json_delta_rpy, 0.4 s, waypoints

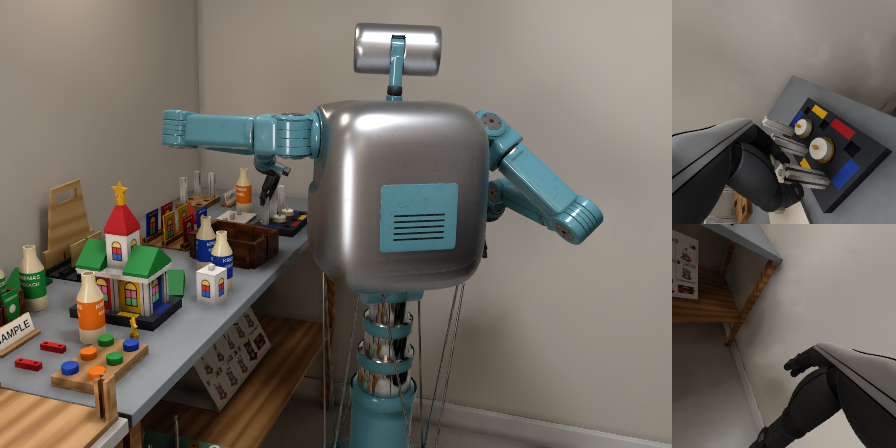R 249 -350 0, -9 0 -100, 100 0 -9, 96, tips 15 -12 123, 21 106 124, 4 106 125. L 497 236 100, 14 21 -97, -87 50 -2, 16, tips 15 -25 124, 15 -69 126, 6 -43 71. Base. Camera -1433 532 664, 92 -25 -31, -25 -97 4

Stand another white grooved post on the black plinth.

{"right": {"position": {"x": 0.0, "y": 0.0, "z": 0.2}}, "left": {"position": {"x": 0.0, "y": 0.0, "z": 23.1}, "thumb": {"thumb_x": 0.2, "thumb_y": 1.0, "thumb_z": 0.0}, "index": {"index_x": -0.9, "index_y": 0.2, "index_z": -0.1}, "middle": {"middle_x": 0.0, "middle_y": -0.3, "middle_z": 2.5}}}
